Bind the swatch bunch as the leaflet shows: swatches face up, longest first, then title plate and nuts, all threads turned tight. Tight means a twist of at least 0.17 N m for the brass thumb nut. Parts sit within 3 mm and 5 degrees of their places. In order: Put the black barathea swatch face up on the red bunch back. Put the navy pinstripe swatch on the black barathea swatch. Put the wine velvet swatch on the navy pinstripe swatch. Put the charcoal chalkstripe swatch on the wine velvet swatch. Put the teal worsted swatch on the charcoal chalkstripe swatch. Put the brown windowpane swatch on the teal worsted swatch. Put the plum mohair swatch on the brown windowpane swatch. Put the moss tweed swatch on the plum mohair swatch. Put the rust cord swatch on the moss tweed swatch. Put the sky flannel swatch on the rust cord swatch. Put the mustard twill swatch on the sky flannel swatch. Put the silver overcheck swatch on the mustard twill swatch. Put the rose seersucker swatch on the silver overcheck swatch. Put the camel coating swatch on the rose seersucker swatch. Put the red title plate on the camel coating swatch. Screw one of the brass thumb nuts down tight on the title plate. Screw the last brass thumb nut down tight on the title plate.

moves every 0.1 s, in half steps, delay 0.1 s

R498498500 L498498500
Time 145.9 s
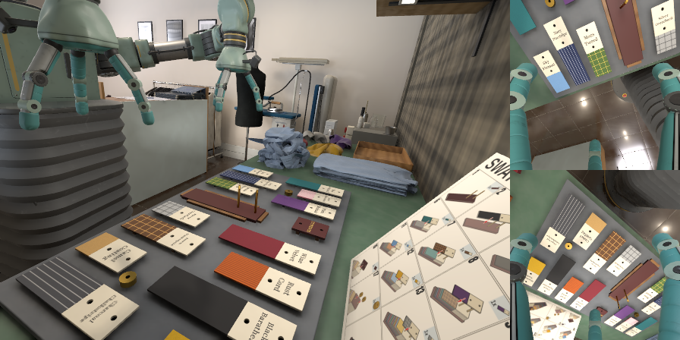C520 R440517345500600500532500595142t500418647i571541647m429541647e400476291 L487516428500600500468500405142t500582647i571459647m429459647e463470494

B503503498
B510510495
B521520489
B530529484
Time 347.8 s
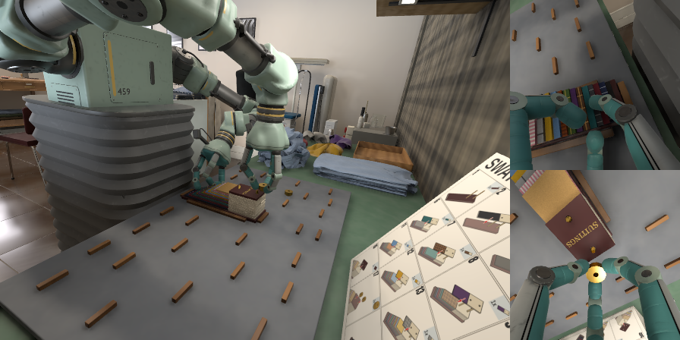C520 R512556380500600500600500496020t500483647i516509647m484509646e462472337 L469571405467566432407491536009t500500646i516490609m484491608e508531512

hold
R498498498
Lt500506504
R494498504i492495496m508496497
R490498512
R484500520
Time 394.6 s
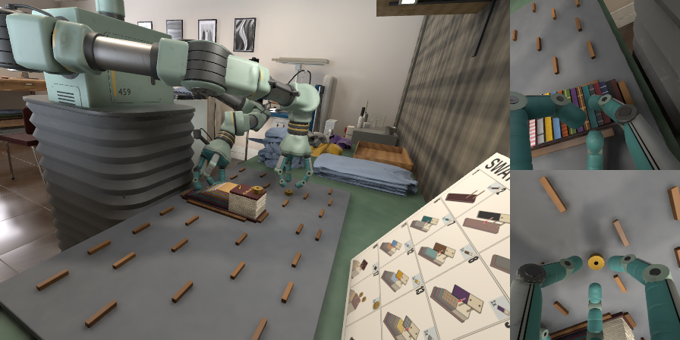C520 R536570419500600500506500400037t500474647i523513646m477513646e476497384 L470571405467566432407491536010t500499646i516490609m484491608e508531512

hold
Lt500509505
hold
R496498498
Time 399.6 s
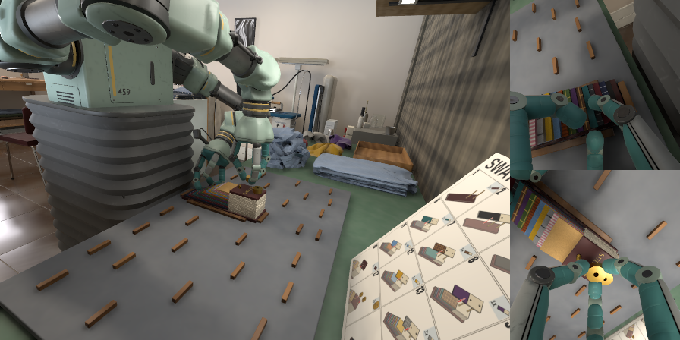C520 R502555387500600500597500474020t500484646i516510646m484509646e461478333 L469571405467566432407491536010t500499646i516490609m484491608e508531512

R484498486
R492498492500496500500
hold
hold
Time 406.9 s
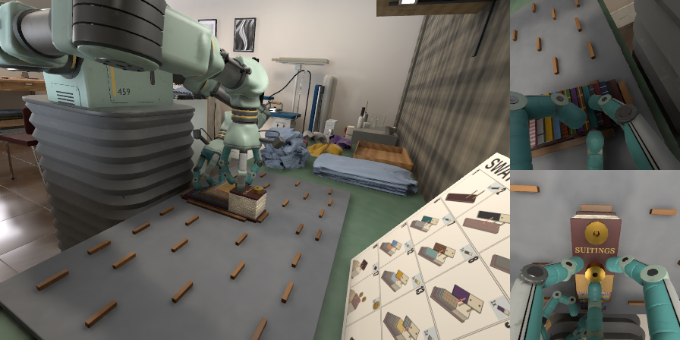C520 R498559390500600500433500426031t500476647i520512646m480511646e461485332 L469571405467566432407491536009t500500646i516490609m484491608e508531512

R500498498500362502500
R498498498500362502500
R498498500502360500500
R498498500502360500500
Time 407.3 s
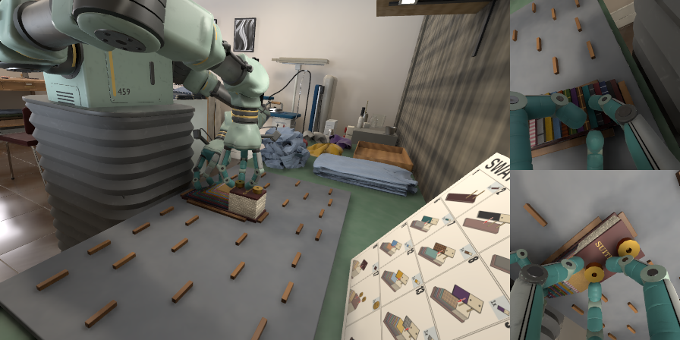C520 R498559390500600500513500401031t500476647i520512646m480511646e462479334 L470571405467566432407491536009t500500646i516490609m484491608e508531512

R498498498500360500500
R498498498500360500500
R498498498500360500500
R498500500500360500500e502490506
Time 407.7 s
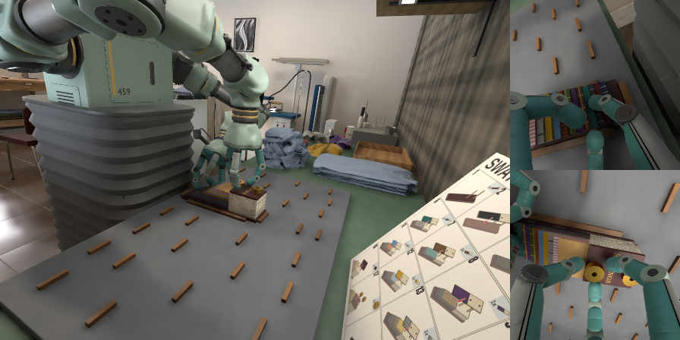C520 R498559390500600500585500447031t500476647i520512646m480511646e462475335 L470571405467566432407491536009t500500646i516490609m484491608e508531512

R498500500500368500500
R498500500500410500500
R500500498500456500500
R498500498
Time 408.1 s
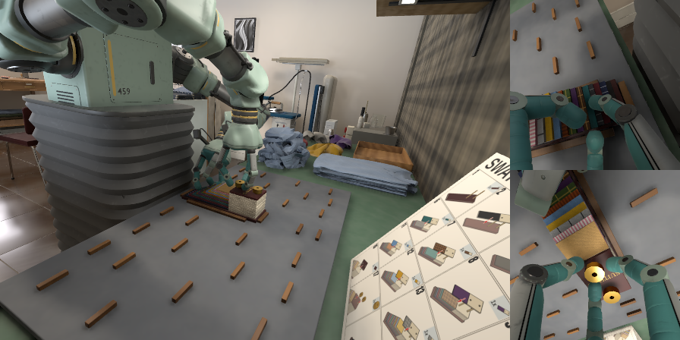C520 R498559390500600500599500515031t500476647i520512646m480511646e462473336 L470571405467566432407491536009t500500646i516490609m484491608e508531512

hold
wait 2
R498498498500502500500t500505500i497498501m503499501
R498498498500506500500t500506500m503498501
R498498500500516500500i496498500m504498500
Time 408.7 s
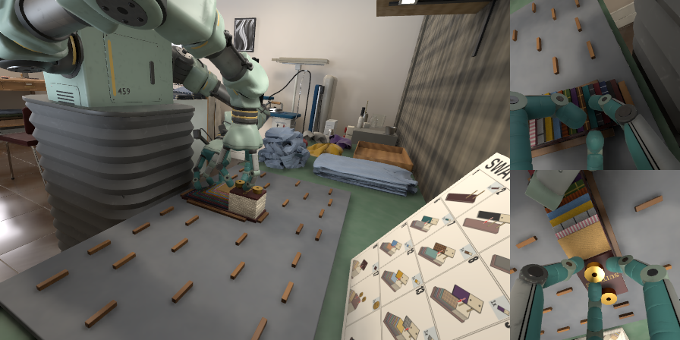C520 R498559390500600500599500517029t500478647i520511647m481511647e462473336 L470571405467566432407491536009t500500646i516490609m484491608e508531512

R498498500500530500500t500506500i495497500m505497500
R498498500500566500500t500501500i495497500m505497500
R500498500500602500500t500500499i495497500m501500500
R500498500500628500500t500505497i496498497m504497497
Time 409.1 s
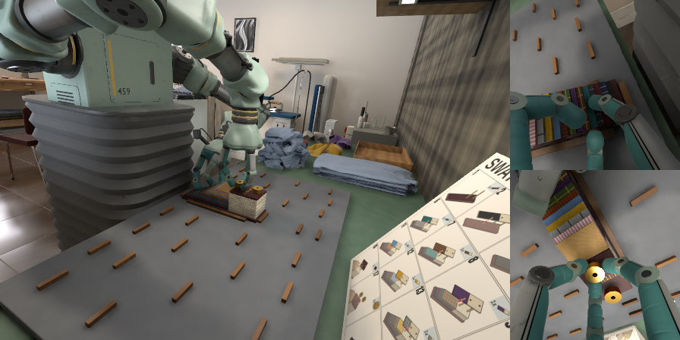C520 R498559390500600499599500489021t500481648i516509648m484510648e462474336 L470571405467566432407491536009t500500646i516490609m484491608e508531512

R498500498500636500500t500509496i492497495m508494495
R498500498500636498500t500512495i489495493m512492493
R498498498500636498500t500511496m511492494
R498498498500636498500i490495495
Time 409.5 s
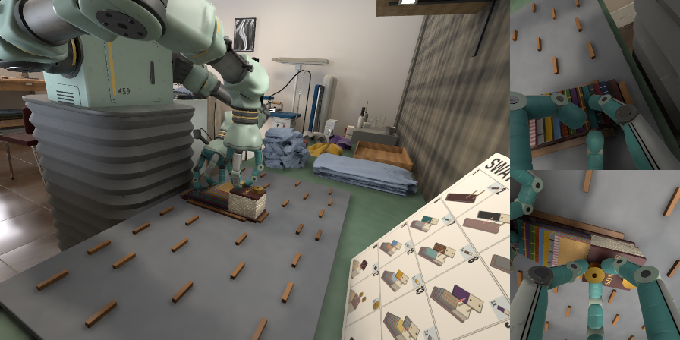C520 R498559390500600500559500419019t500482646i515508646m485510647e462478334 L470571405467566432407491536009t500500646i516490609m484491608e508531512

R498498498500638500500m511491494
R498498498500638500500
R498498498500638500500 Lt500507505
R498498498500638498500e498538492
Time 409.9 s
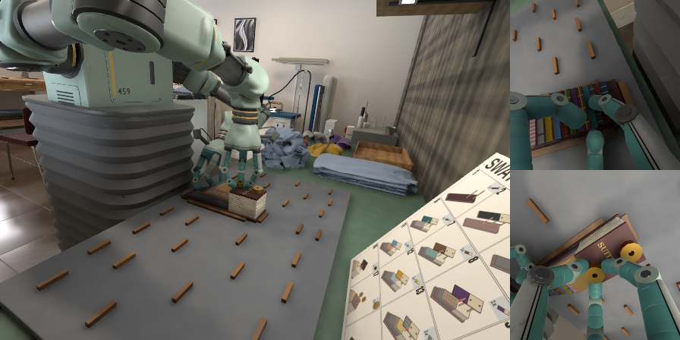C520 R498559390499600500477500403019t500482647i515508646m485509647e461483333 L470571405467566432407491536009t500500646i516490609m484491608e508531512

R498498500500636500500
R498498500500636500500 Lt500508504
R498498500500636500500 Lt500509504
R498498500500638500500
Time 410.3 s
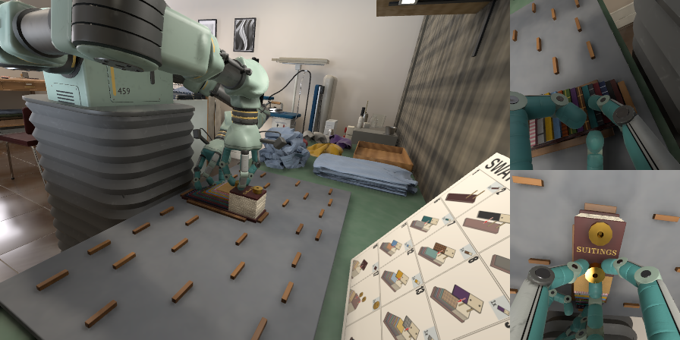C520 R498559390500600500411500453019t500483647i515509646m485510647e461489331 L469571405467566432407491536010t500499647i516490609m484491608e508531512

R498498500500638500500
R498498500500638500500t500509496i489495495
R498498500500636500500 Lt500509504
R500498500500636500500
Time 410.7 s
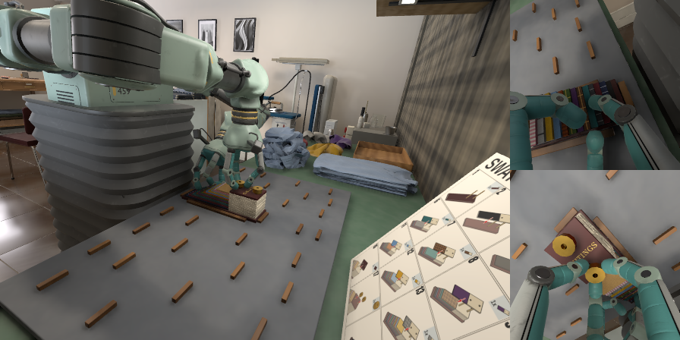C520 R498559390500600500407500537019t500483647i515509646m485510647e460496331 L470571405467566432407491536010t500499647i516490609m484491608e508531512

R500498500500636500500
R500498500500638500500e498548506
R500498500500638500500i488496495m510490494
R500498500500638500500
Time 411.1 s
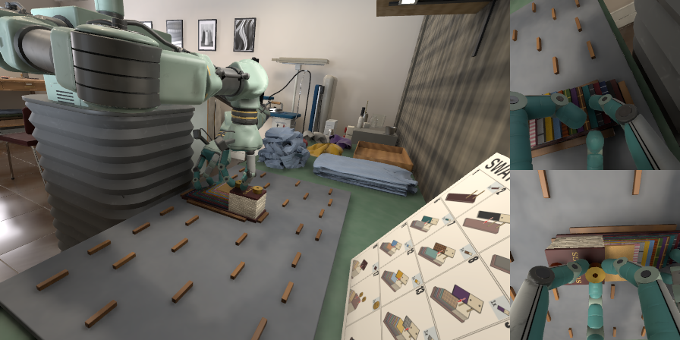C520 R498559390500600500467500594019t500483647i516509646m485510646e460504331 L470571405467566432407491536009t500500646i516490609m484491608e508531512

R500498500500636500500 Lt500508505
R500498500500636500500
R500498500500628500500
R500498498500590500500
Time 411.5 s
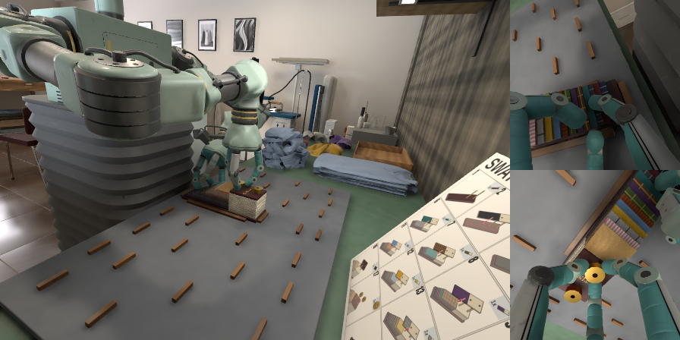C520 R498559390500600500550500587019t500483647i515509646m484509646e459511333 L469571405467566432407491536010t500499646i516490609m484491608e508531512

hold
hold
R500498498500502500500
hold
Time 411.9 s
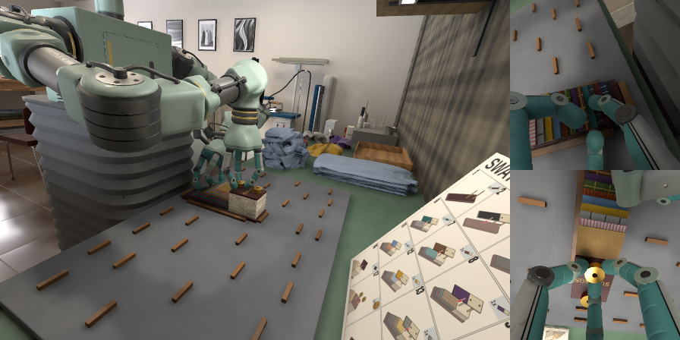C520 R498559390500600500573500569019t500482647i515509646m484508646e459513333 L469571405467566432407491536010t500499646i516490609m484491608e508531512

Rt500507497i492496496m508494496
R500498498498496500500t500502499i497499499m503498499
R500498498498492500500t500499500i501500500m499500500
R500496498500484500500t500498500i502501500m498501500 Lt500509504
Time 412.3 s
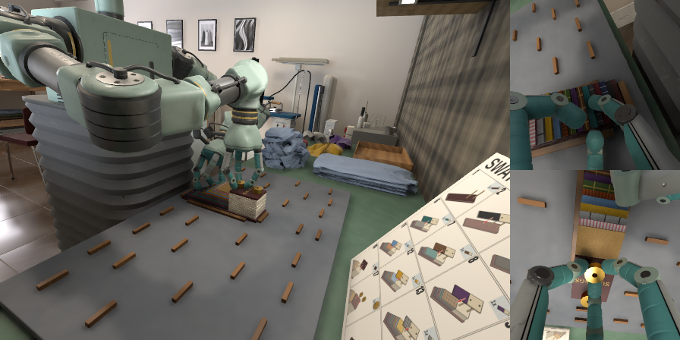C520 R498559390500600500572501569021t500481647i515509647m484509647e459512333 L469571405467566432407491536010t500499646i516490609m484491608e508531512

R500496498500470500500t500497500i503502500m497502500
R498496498500432500500t500496500i503502500m496502500
R498496500500394498500i503502500m497502500
R496496500502370500500
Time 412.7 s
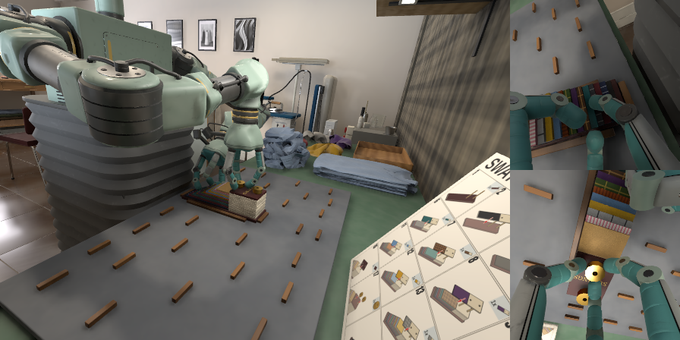C520 R498559390500600499550501586028t500478647i519511647m481511647e460508332 L470571405467566432407491536009t500500646i516490609m484491608e508531512

R498498500502362500500m499501500
R498498498500362500500e504462496
R498498498500360500500 Lt500508505
R498498500500360500500
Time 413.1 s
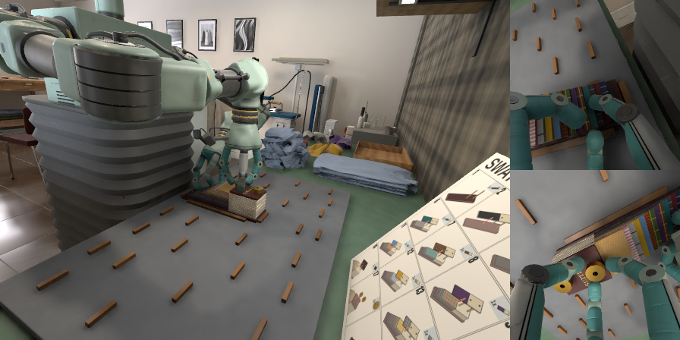C520 R498559390500600500468500595031t500476647i520512647m479512647e460501331 L470571405467566432407491536009t500500646i516490609m484491608e508531512

R498498500500360500500 Lt500507505
R498498500500360500500
R498496500500360500500
R498498498502360500500
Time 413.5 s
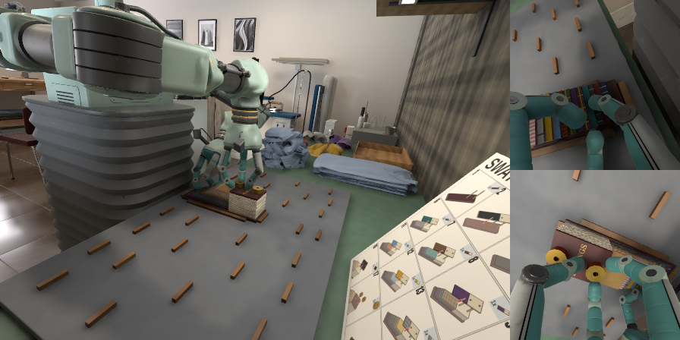C520 R498559390500600500407500536031t500476647i520512647m479512647e461493331 L469571405467566432407491536010t500499646i516490609m484491608e508531512

R498498498502360500500 Lt500509504
R498498498500362500500
R498498498500362500500e504470508
R498498500500360500500
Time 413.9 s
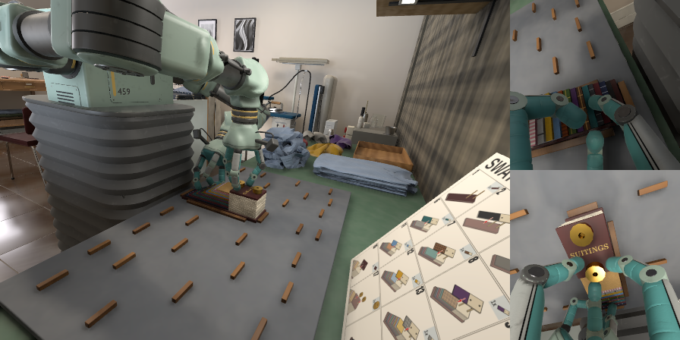C520 R498559390500600500413500451031t500476647i520512647m479512647e461486332 L470571405467566432407491536009t500500646i516490609m484491608e508531512

R498498498500360500500
R500496498500360500500
R498498498500360500500
R498498500500360500500
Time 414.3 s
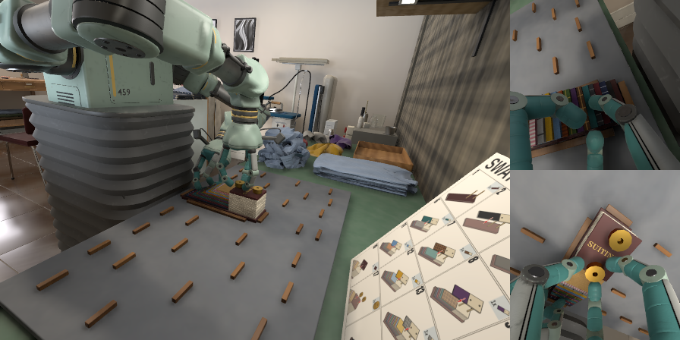C520 R498559390500600500482500402031t500476647i520512647m479512647e461481333 L470571405467566432407491536009t500500646i516490609m484491608e508531512

R498498500500360500500
R498498500500360500500
R498500498500360500500
R498500498500360502500e502488506
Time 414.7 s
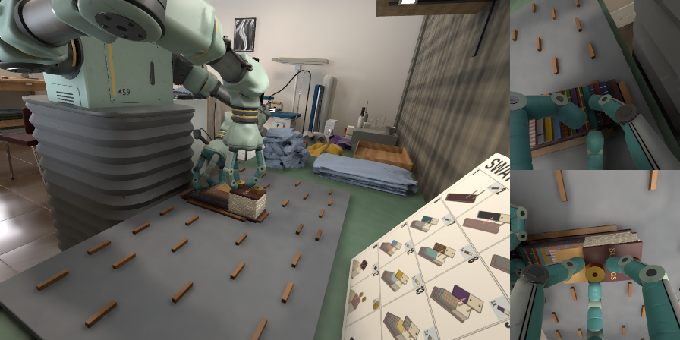C520 R498559390500600500564500423031t500476647i520512647m479512647e462476335 L470571405467566432407491536009t500500646i516490609m484491608e508531512

R498500498500368502500
R498500500502410500500 Lt500508505
R498500500502456500500
R498498498500488500500
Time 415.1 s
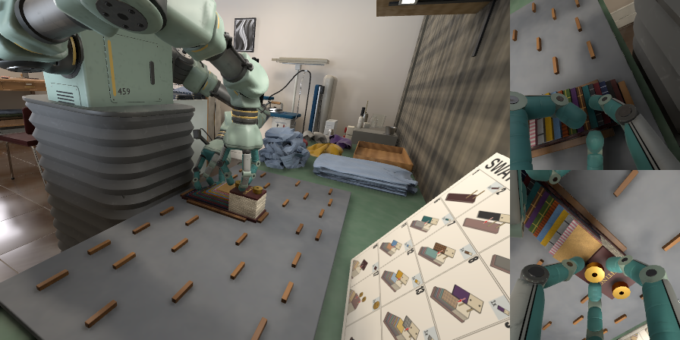C520 R498559390500600500599500483031t500476647i520512647m479512647e462474336 L470571405467566432407491536009t500500646i516490609m484491608e508531512

hold
hold
R500498500500502500500t500506500i496497500m504498500
R500498500500506500500i495497500m505497500
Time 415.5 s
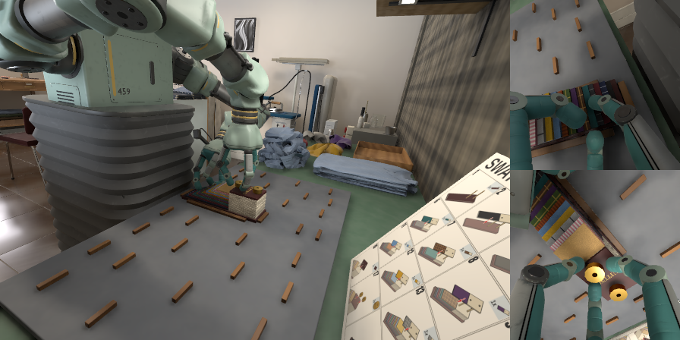C520 R498559390500600500599500485030t500477647i520512647m480511647e462474336 L470571405467566432407491536010t500499646i516490609m484491608e508531512

R498498500500516500500t500506500i495497500
R498498498500530500500t500502499i495497499m505497499
R498498498500566500500i495497500m501500500
R498500498500604500500t500504498i497498498m503498498
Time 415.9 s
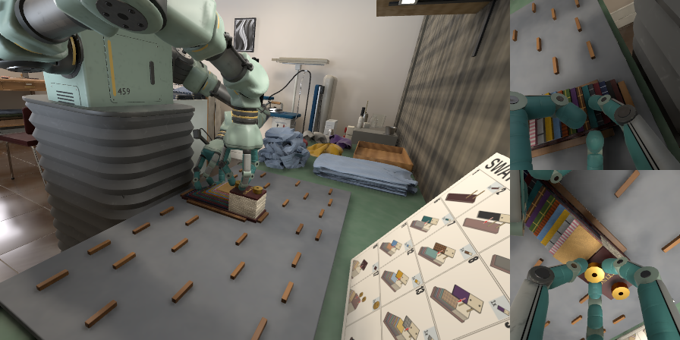C520 R498559390499600500594500467022t500481647i516509647m484510647e462475336 L469571405467566432407491536010t500499646i516490609m484491608e508531512

R498500498500630498500t500508497i493497496m507495496
R498500498500638498500t500511496i489495494m511492494 Lt500509504
R498498498500640500500t500511496i488494494m511491494
R498498498500640500500
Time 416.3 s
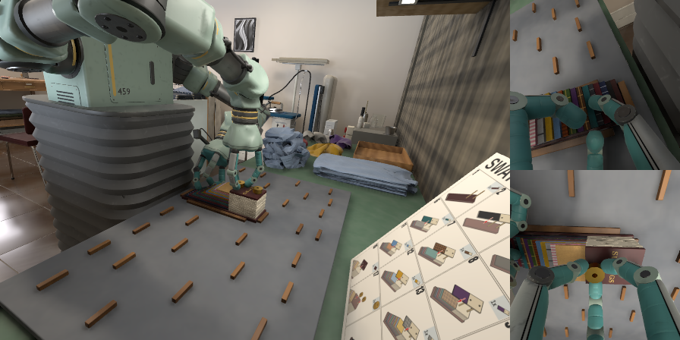C520 R498559390500600500539500408019t500483647i515508646m484510646e462479334 L470571405467566432407491536009t500500646i516490609m484491608e508531512

R498498498500640500500
R498498500500640500500
R498498500500640500500
R498498500500640500500e498540492
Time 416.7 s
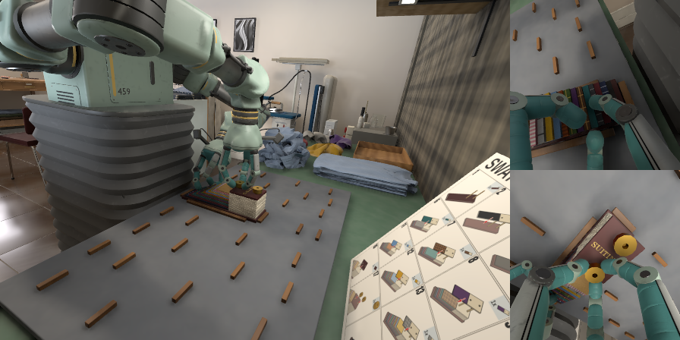C520 R498559390499600500454500411019t500483647i515509646m484510646e461484333 L470571405467566432407491536009t500500646i516490609m484491608e508531512

R498498500500640500500
R498498500500640500500 Lt500508504
R498498500498640500500
R498498500498640500500
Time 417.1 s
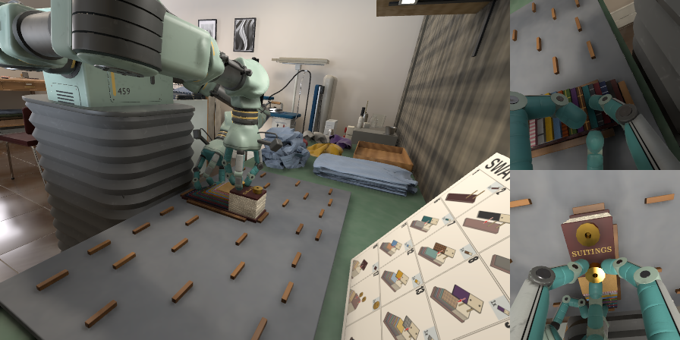C520 R498559390500600500402500478019t500483647i515509647m484510646e461490331 L470571405467566432407491536009t500500646i516490609m484491608e508531512

R498498500500640500500 Lt500507505
R498498500500640498500
R498498502500640500500
R498498502500640500500i488495494
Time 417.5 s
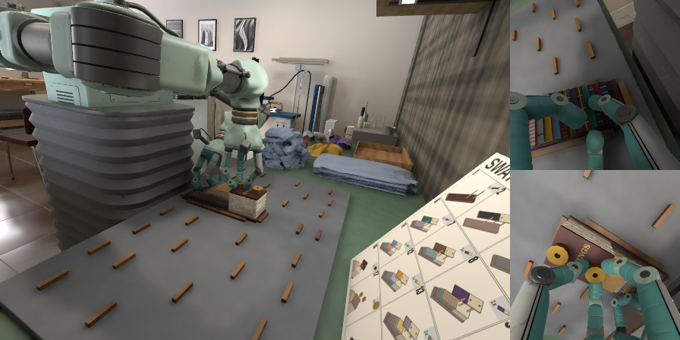C520 R498559390500600500421500561019t500483647i515509647m485510646e460497331 L469571405467566432407491536010t500499646i516490609m484491608e508531512

R500498502500640500500
R500498500500640500500
R500498500500640500500e498552510
R500498500500638500500i487495494m509491495 Lt500509504
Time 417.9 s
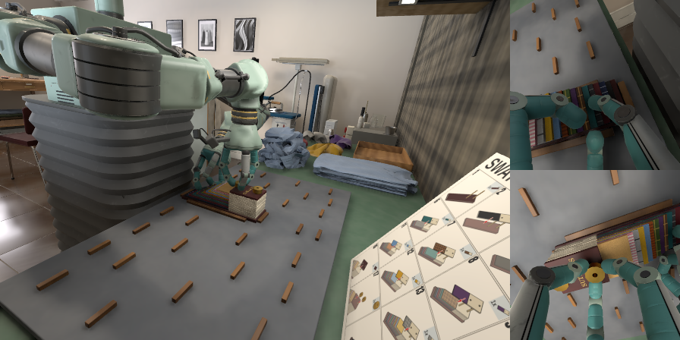C520 R498559390500600500497500600019t500483647i515509647m485510646e460505331 L469571405467566432407491536010t500499646i516490609m484491608e508531512

R500498500500638500500
R500498500500632500500
R500498500500592500500
R500498500500546498500
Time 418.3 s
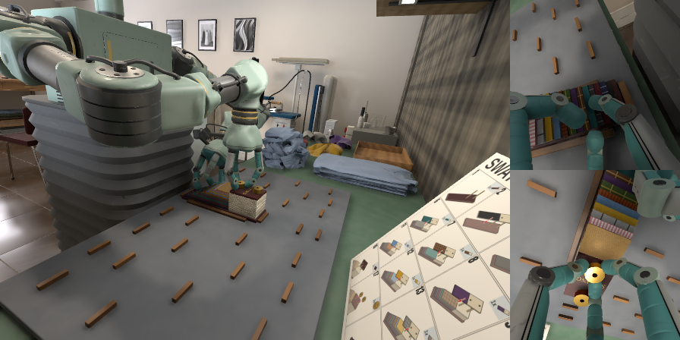C520 R498560390499600500568500573019t500483647i514509646m484509647e459512333 L469571405467566432407491536009t500500646i516490609m484491608e508531512

hold
Lt500508505
hold
Rt500508497i491496496m508494496
R500498498500496500500t500503499i497498499m503498499
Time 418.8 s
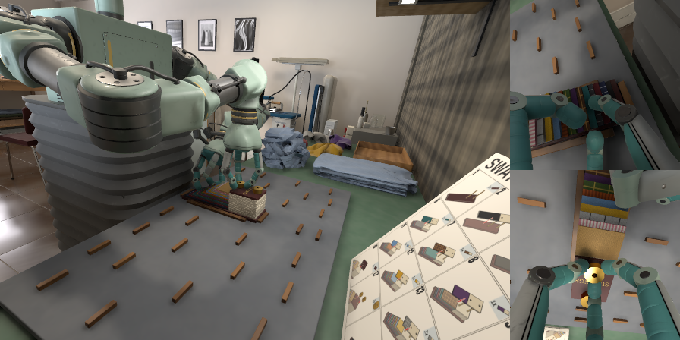C520 R498559390500600500573500569019t500482647i514509646m484509647e459513333 L469571405467566432407491536010t500499646i516490609m484491608e508531512

R500498498500492500500t500499500i501500500m499500500
R500498498500482500500t500498500i502501500m498501500
R500498498500470500500t500497500i503502500m497502500
R500496498500432500500t500496500i503502500m496502500
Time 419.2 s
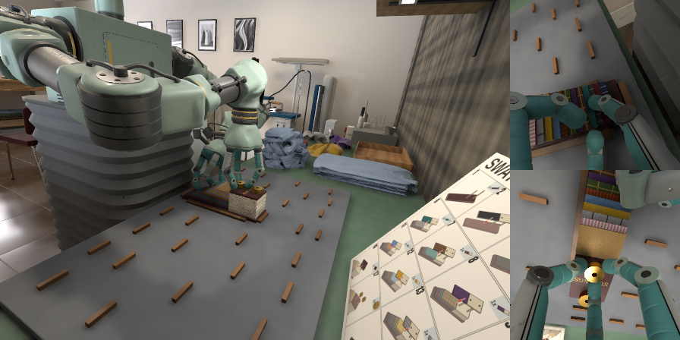C520 R498559390500600500565500576024t500480648i516510647m482510647e459512333 L470571405467566432407491536010t500499646i516490609m484491608e508531512

R498496498500396500500t500495499i504502500m497502500
R498496500500370500500t500497499
R498496500500362500500t500499499 Lt500509504
R498496500500360500500
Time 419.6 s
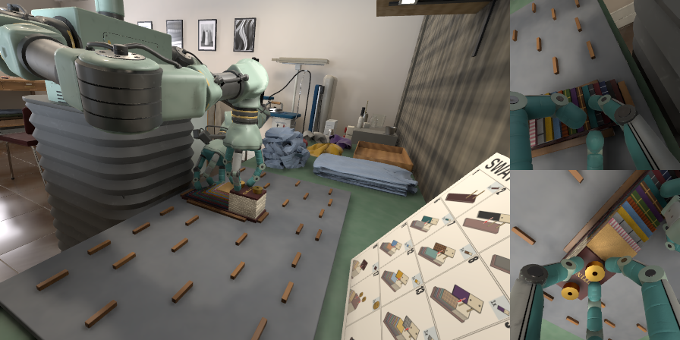C520 R498559390500600500499500600032t500476647i520512647m479512647e460504332 L470571405467566432407491536010t500499646i516490609m484491608e508531512

R498498498500360500500
R498498498500362500500
R498498498500362500500
R498498500500360500500
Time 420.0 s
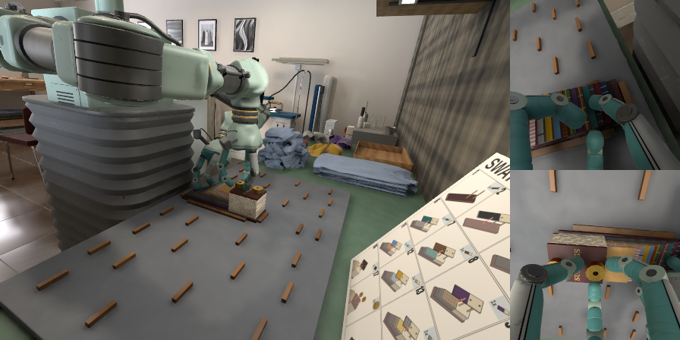C520 R498559390500600500423500564032t500476647i520512647m479512647e460496331 L470571405467566432407491536009t500500646i516490609m484491608e508531512

R498498500502360500500e500470498 Lt500508505
R498498500502360500500
R498498498500362500500
R498498498500360500500
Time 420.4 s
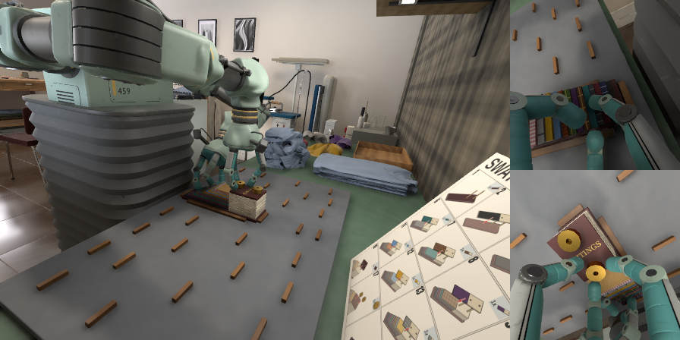C520 R498559390500600500402500482032t500476647i520512647m479512647e461490331 L470571405467566432407491536009t500500646i516490609m484491608e508531512

R498498498500360500500
R498498498500360500500
R498498498500360500500
R498498498500360500500
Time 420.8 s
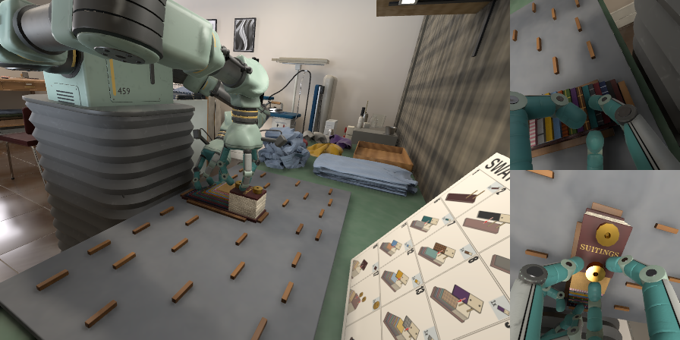C520 R498559390500600500451500413032t500476647i520512647m479512647e461483333 L470571405467566432407491536009t500500646i516490609m484491608e508531512

R498498500500362500500
R498498500500362500500
R498498500500360500500e502482508
R500498498500360500500
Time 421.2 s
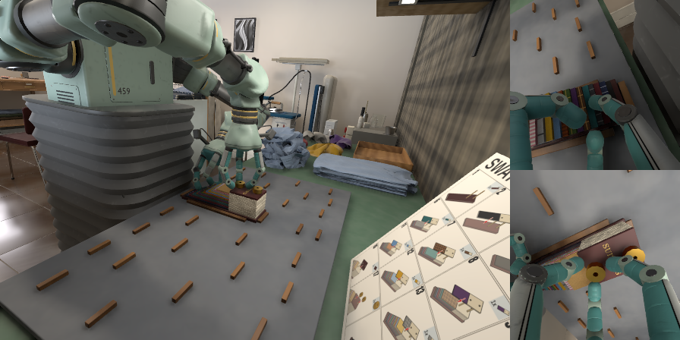C520 R498559390500600499536499407032t500476647i520512647m479512647e462478334 L470571405467566432407491536009t500500646i516490609m484491608e508531512

R498498498502360500500
R498498498500360500500
R498498498500360500500
R498500500500360500500
